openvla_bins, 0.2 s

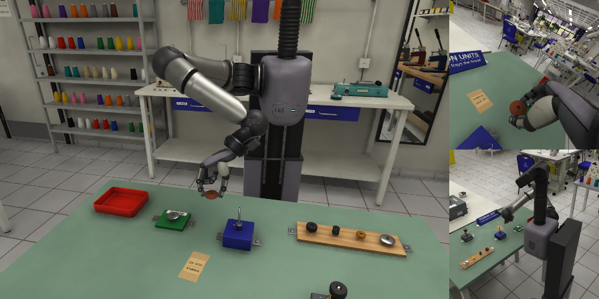R -32 106 673, -5 100 1, -100 -5 6, 18, tips 12 17 105, 12 60 105, 6 37 60, -8 34 53. Base. Camera 501, 0 -91 -42

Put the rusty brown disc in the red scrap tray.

94 125 141 138 130 129 10 128 128 128 128 128 128 128 128 128 128 128 128 128 128 128
